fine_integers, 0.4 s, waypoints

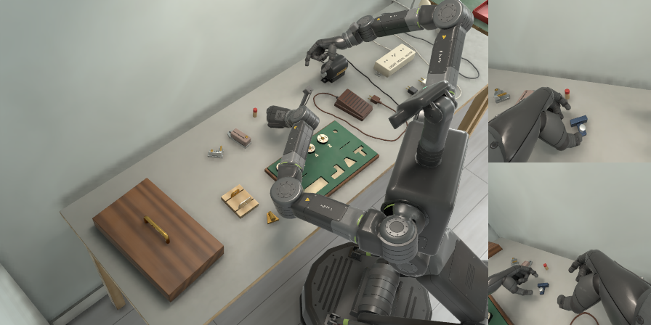R 483 -421 182, 14 69 -71, 98 -20 0, 33, tips 15 13 124, 14 80 125, 6 44 74, -10 40 66, -21 39 60. L 541 -248 57, 6 -57 -82, -99 -11 0, 33, tips 15 -13 125, 15 -80 125, 6 -43 74, -10 -40 66, -21 -39 60. Base. Camera 191 958 1406, 23 -56 -80, -91 -41 3
48332,-42074,18210,-19629,-15922,-8070,3329,1484,1333,12442,1443,7956,12524,649,4367,7375,-964,4003,6588,-2127,3887,5969,54089,-24800,5698,19810,-17767,6317,3343,1497,-1330,12474,1475,-7995,12535,631,-4350,7409,-950,-3986,6623,-2088,-3870,5993,0,0,0

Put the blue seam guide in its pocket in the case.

48320,-42121,18195,-19628,-15928,-8082,3349,1466,1316,12440,1445,7973,12526,650,4368,7385,-968,3994,6589,-2063,3907,5985,54194,-26857,2862,19919,-17798,6278,2908,1497,-1679,12474,1475,-7694,12535,633,-4351,7419,-955,-3980,6627,-2052,-3840,5944,-7,-8,1
